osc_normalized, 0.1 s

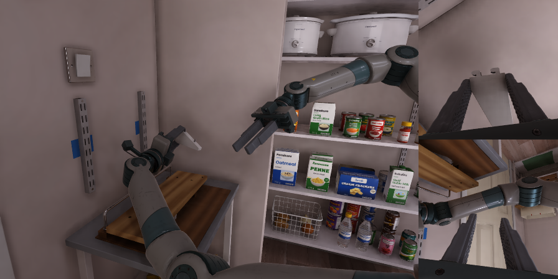R 599 133 1041, 2 86 -51, -98 11 14, 40. L 903 148 1006, 51 -84 15, -42 -9 90, 58. Base. Camera 184 609 1238, 73 -62 -27, -64 -77 3

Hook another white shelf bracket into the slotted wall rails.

[0.056, 0.032, -0.080, 0.040, 0.136, -0.113, 0.38, 0.072, 0.040, 0.022, -0.051, 0.121, 0.111, 0.25, 0.000, 0.000, 0.000]
